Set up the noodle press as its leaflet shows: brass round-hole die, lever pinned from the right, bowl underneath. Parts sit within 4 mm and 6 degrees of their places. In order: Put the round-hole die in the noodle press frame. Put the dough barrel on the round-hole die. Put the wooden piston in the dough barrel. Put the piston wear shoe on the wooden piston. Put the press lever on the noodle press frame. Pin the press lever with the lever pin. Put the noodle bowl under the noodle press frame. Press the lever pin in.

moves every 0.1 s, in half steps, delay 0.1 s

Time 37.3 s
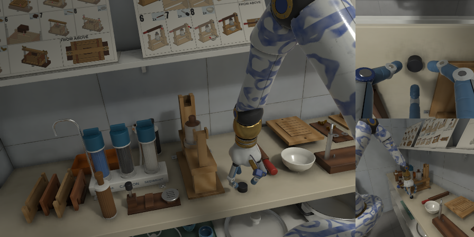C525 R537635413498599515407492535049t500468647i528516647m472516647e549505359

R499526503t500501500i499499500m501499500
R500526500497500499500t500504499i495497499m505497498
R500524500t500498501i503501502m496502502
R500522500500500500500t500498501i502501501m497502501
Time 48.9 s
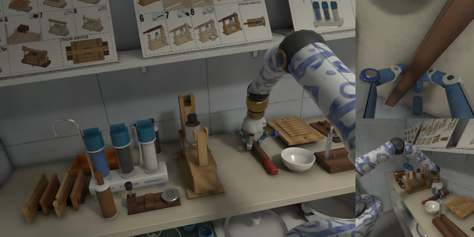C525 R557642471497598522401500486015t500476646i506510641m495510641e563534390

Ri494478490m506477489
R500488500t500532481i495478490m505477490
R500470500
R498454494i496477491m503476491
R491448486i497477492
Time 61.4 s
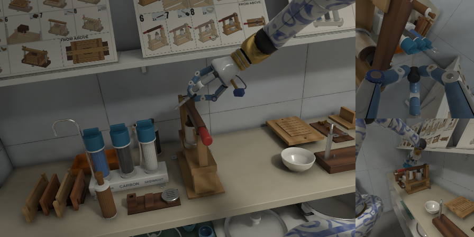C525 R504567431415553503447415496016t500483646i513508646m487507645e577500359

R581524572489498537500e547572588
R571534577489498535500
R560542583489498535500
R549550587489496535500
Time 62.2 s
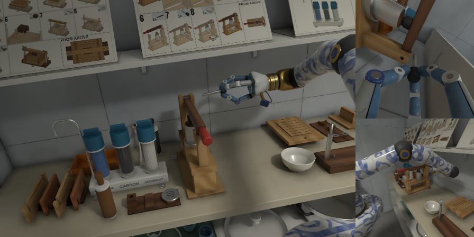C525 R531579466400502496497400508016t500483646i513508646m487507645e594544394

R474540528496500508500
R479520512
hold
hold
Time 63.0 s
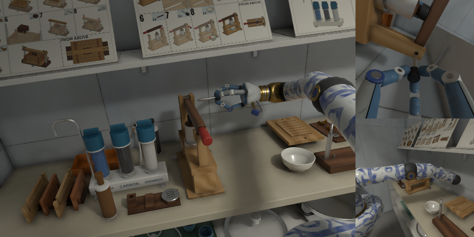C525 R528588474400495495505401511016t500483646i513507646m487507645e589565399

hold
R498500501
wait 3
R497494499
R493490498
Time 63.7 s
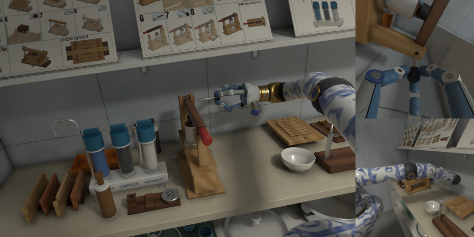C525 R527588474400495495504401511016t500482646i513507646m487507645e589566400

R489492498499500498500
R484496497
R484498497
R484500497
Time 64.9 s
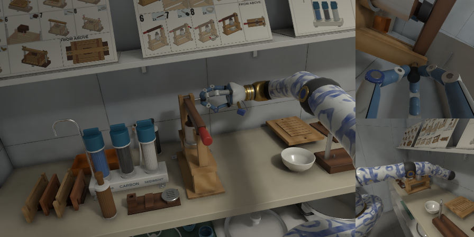C525 R513586472401498489501401510016t500482646i513507646m487507645e581566400

R477500495
R484500495500498500500
R493500498
Rt500513494i484490490m514491492
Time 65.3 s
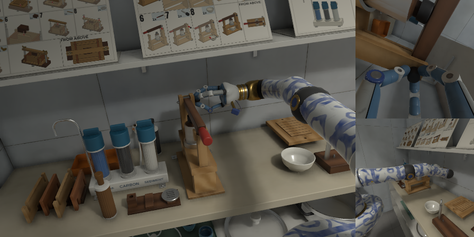C525 R508586471401499486500401511016t500482646i513507646m487507645e577571400

hold
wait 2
Rt500510495i488492493m511493494
Rt500503499i496497498m504498499
Rt500499500i501500500m499500500
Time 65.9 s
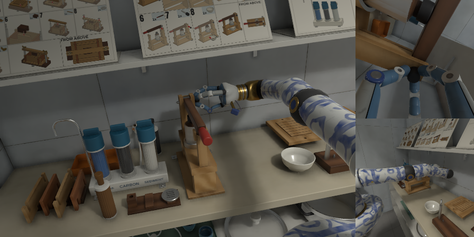C525 R508586471401499486500401511016t500482646i513507646m487507645e577572400

Rt500499500i501501500m499501500
Rt500498500i501501500m499501500
Rt500498500i502501500m498501500
Rt500494500i506504500m494503500
Rt500490500i510506500m492505500
Rt500489501i511506501m493504501
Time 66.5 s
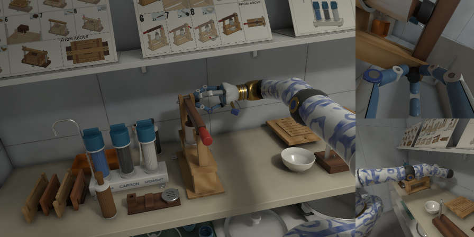C525 R508587471401499485500401511023t500479646i516509646m483509646e577572400

Rt500491501i509506501m496503501
Ri507504501
Rt500499500i503502500
Rt500504499i495497498m505497498
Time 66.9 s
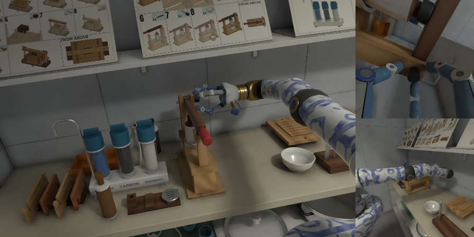C525 R508587471401499485500401511043t500468646i526515646m477513646e577572400

Rt500510497i486492495m512493495
Rt500516495i480488492m518490491
R502498499t500513495i484490493m514492493
R520498502t500494503i508505505m489506505
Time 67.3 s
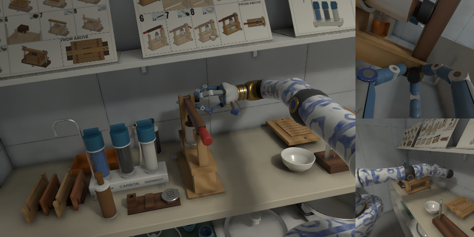C525 R508587471401499485500401511021t500478644i516509642m487508642e576572400

R540500505t500491504i512507506m485509506
R555500507501502497500t500490504i514508505m484510505
R562500502502502493500t500499501i503502501m497502501
R574502494502500482500t500504499i493496498m507496498
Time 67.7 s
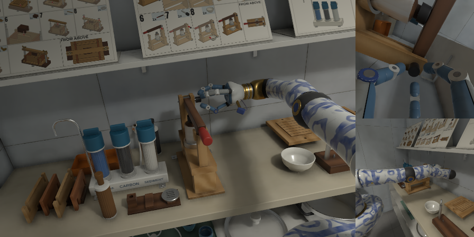C525 R515587472401499486499401510040t500472647i524514647m475514647e580573400

R585506488506496473500t500503499i497498499m503498499
R590510473512494466500t500504499i496498499m504498499
R590516459516494465500t500500501i501501501m499500501
R591516444518492466500e528388471
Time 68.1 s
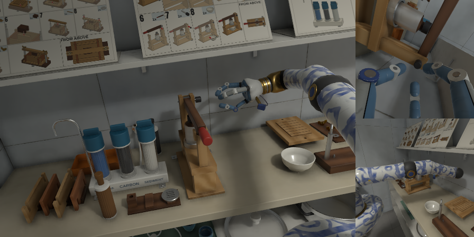C525 R532589469402516485483402506033t500475646i521512646m479512646e589561399

R589516440519490468500e516402467
R587516439519488468500
R586518437521484468500
R586520441521482468500
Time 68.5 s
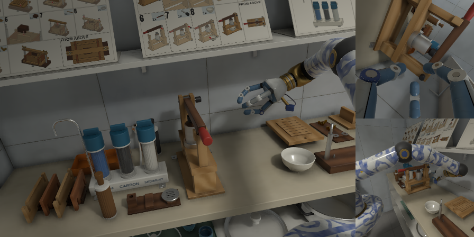C525 R550593457410540484461408491034t500475647i522513647m478512647e594539392

R583520446519482468500
R581518453517482469500
R579516458517482469500
R577520465514480468500
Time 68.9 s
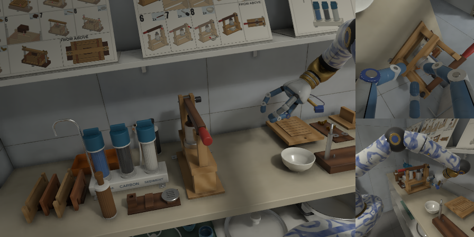C525 R568598445422560482445421474035t500475647i522513647m478512647e596527385

R573522473512478468500
R568528488512476468500
R563536498511476469500
R550548510509474470500
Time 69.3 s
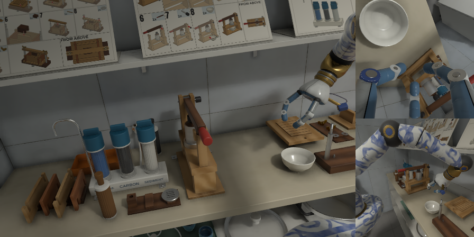C525 R584603439440577479434438458035t500475647i522513647m478512647e596523382

R537560521506474473500
R525572530504474475500e477552537
R516580528503474478500
R511570520502478482500
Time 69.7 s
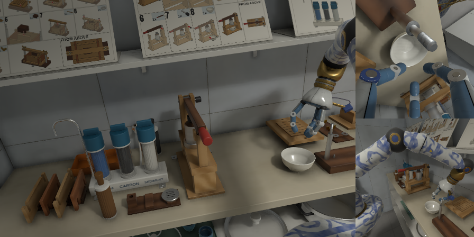C525 R594616443460588474433452443035t500475647i522513647m478512647e594530388

R508552510502486489500
R504528505502492493500
hold
hold
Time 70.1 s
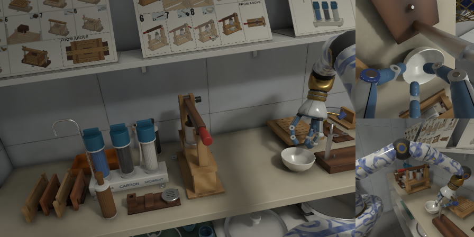C525 R596627445471591470436458436035t500475647i522513647m478512647e591538392

hold
R500514500t500503499i497498499m504498499
R500528500502502499500t500509497i490494496m511494496
R500532500t500504499i496498499m504498499
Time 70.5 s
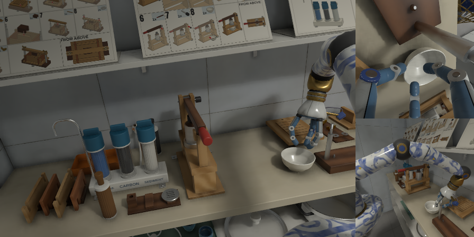C525 R596628445472591471436459435033t500475647i521513647m479512647e591538392

R500528500t500508497i490494496m510495496
R500526500t500497502i504502502m496502502
R500524500
R500514500t500495502
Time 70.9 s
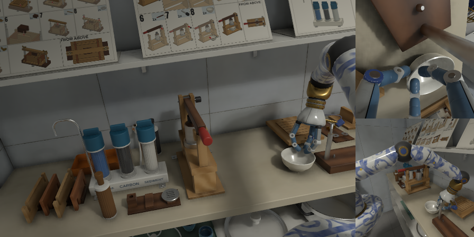C525 R596635445472592471435460435016t500483645i513508644m487508644e592541393

hold
hold
Rt500505500i496498500m504498500
hold
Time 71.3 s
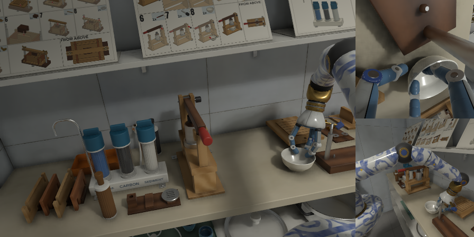C525 R596636445472592472435460435028t500478647i519511647m482511646e592542394

Rt500505500i496497500m504497500
Rt500505500i496497500m504497500
Rt500505500i496497500m504497500
Rt500505500i495497500m505497500
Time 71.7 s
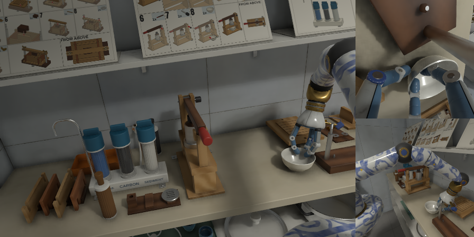C525 R596636445472592472435460435017t500484647i515508647m486508647e592542394

Rt500505500i495497500m505497500
Rt500501500i495497500m505497500
Rt500500499i495497499m505497499
Ri494496499m505496499
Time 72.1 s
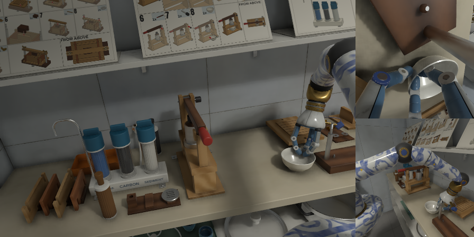C525 R596636445472592472435460435007t500488648i510506647m491506647e592542394

Rt500506498i495496497m505496497
Rt500514494i486491490m514491490
Rt500521488i477487481m523487481
Rt500522486i475485479m524486479
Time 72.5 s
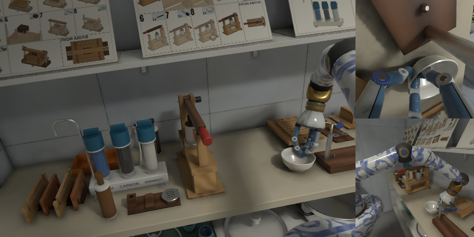C525 R596637445472592472435460435000t500489647i506504646m495503646e592542394

Rm524486480
Rt500521488m523486481
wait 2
R500480500
R498462501t500521487
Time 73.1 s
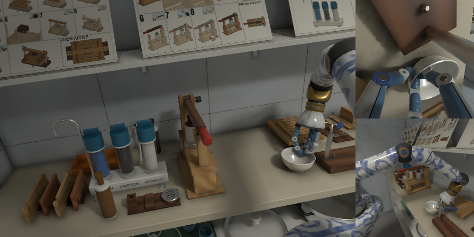C525 R596637445472592472435460435000t500490646i506504646m495503645e592542394

R486458509498504501500
R468464524497512499500
R443472538497520497500
R421480542499526496500
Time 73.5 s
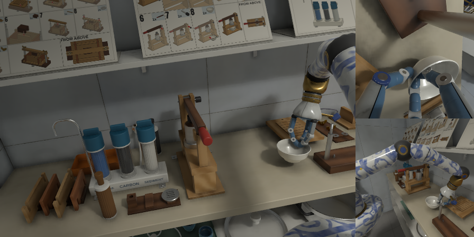C525 R592628449471592473431460439000t500490646i506504646m495503645e590539393

R405490532499532498500
R398496518502534499500e446480495
R394500500503534501500
R393504490504534501500
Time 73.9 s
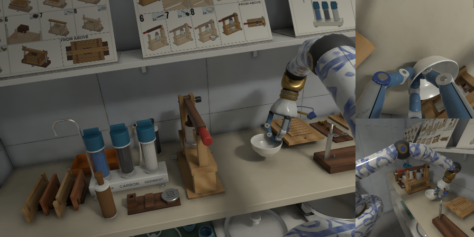C525 R574627455468592478420461454000t500490646i506504646m495503645e581539394

R393506484503534503500
R396508485504532505500m523487481
R399512488502528506500
R406514490501524504500
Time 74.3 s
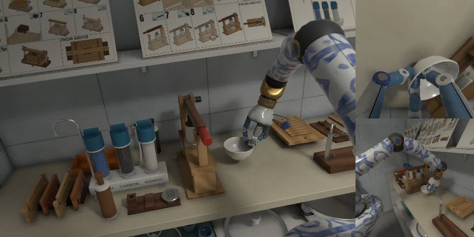C525 R551628452463592489412461474000t500490646i506504646m495503645e571530389

R425516492501514502500
R451514493501506502500
R477508495
R493502498
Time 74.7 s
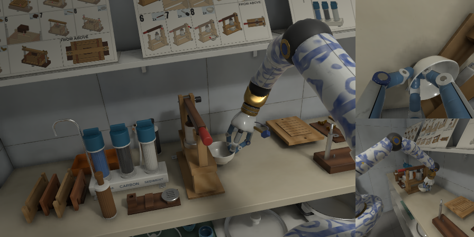C525 R535632451460592493410460485000t500490646i506504646m495503645e564529387

hold
hold
R498500501497500499500
R494500500
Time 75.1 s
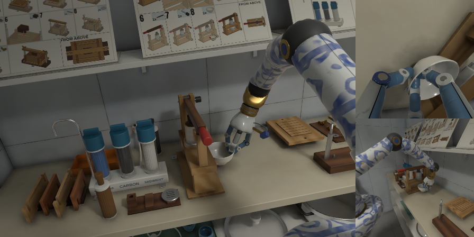C525 R534632451460591493410460485000t500490646i506504646m495503645e564529387

R489500499497500497500e484508501
R489500499e483506499
R487500498
R487498498
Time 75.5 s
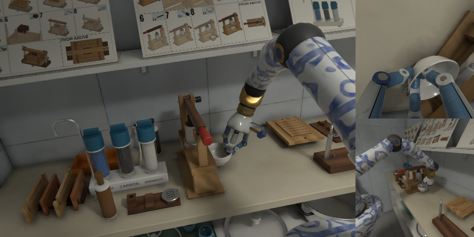C525 R532632451462592491409461486000t500490646i506504646m495503645e561530387

R484498497
R480498496
R473498496
R466498495
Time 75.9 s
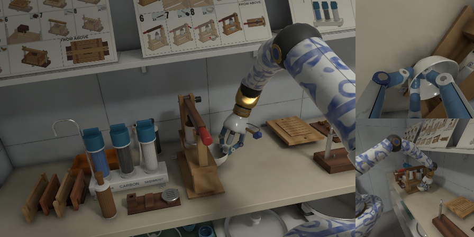C525 R528632450462592491409461486000t500490646i506504646m495503645e559530387

R464498493
R464500493
R468502494
R473504494
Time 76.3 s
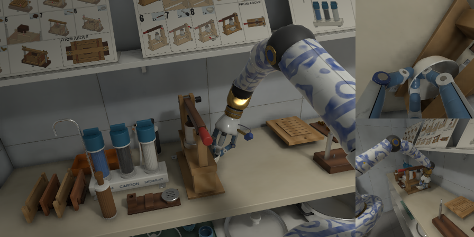C525 R521633449462592491409461486000t500490646i506504646m495503645e556531386

R484508497
R496510499
R500508500
hold
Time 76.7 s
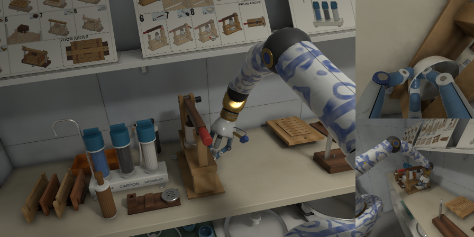C525 R518634448462592491409461486000t500490646i506504646m495503645e554532386

hold
Rt500511494i487492491m512493492
Rt500499500i499500500m501500500
Ri501500500m499500500
Rt500499500i501500500m499500500
Rt500499499i501500499m498500499
Rt500498499i502501499m498501499
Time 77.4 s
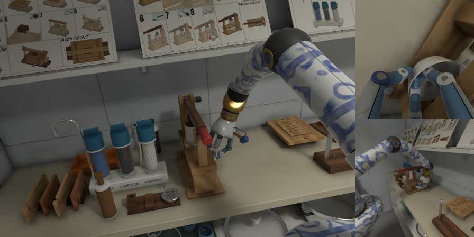C525 R518634448462592491409461486003t500488647i507505647m494505646e554532386

Rt500491500i508504500m490505500
Rt500489501i510505501m486507501
Rt500494501i508504501m486507501
Rt500499500m491504501
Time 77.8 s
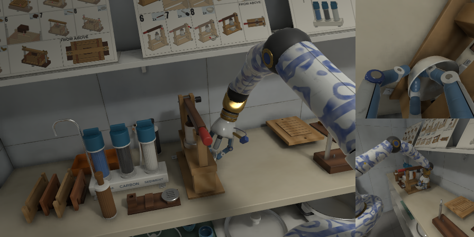C525 R518635448462592491409461486019t500480646i513508646m487509646e554532386

hold
Ri501500500
Rm499499501
hold
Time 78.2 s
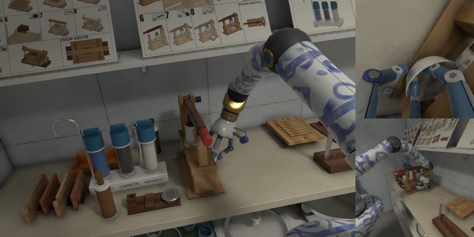C525 R518635448462592491409461486028t500479647i518510647m479513647e554532386

Rm500498501
R504488501m501498500
R510470503m502498500
R518462504m503499499
R527470504
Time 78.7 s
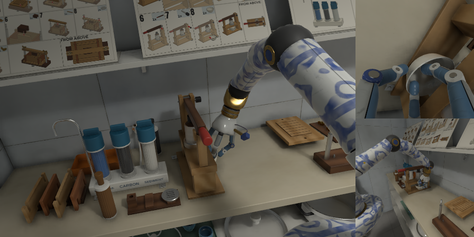C525 R519631449462592492409461486027t500479646i518510647m480511647e555530386

R531486504
R532502506m501500500
R525516506
R511526502
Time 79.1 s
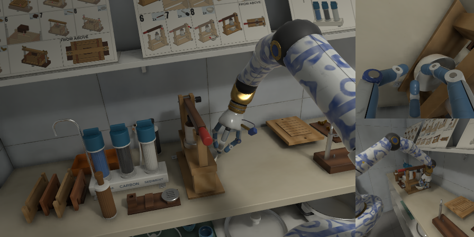C525 R526629450462592492409461486026t500479646i518510647m482511646e558528385

R493524498
R475514494e478508499
R465506491
R470502491
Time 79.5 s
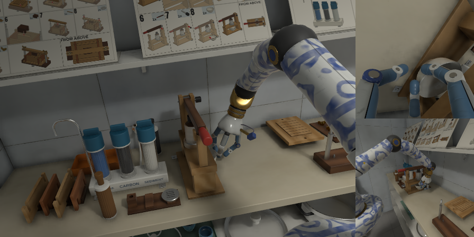C525 R523633449462592491409461486026t500479646i518510647m482510647e557531387

R479500494
R484498495
R488500496
hold
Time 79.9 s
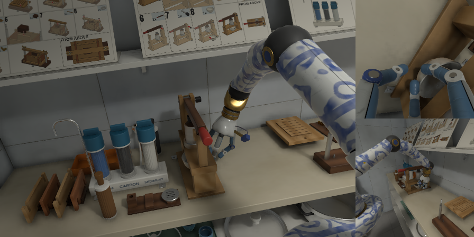C525 R519633448462592491409461486026t500479646i518510647m482510647e554531386

hold
R500498500
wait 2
R518494504
R538490506
